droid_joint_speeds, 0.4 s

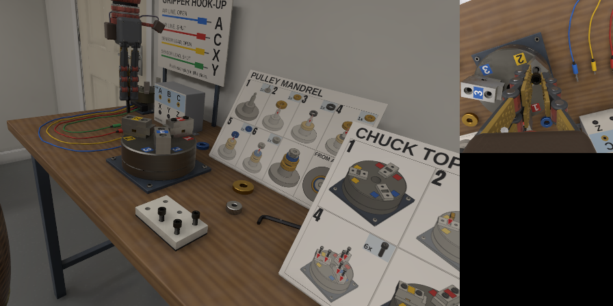R joints 17 1 31 100 0 48 -159, 502 -148 201, -1 -1 -100, 62 79 -1, 13. Torso joints 253. Camera -149 -656 408, 87 28 -41, 35 -93 11

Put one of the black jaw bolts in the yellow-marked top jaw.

[-0.01, 0.00, 0.01, 0.00, 0.00, -0.02, -0.07, 1.00, 0.000]
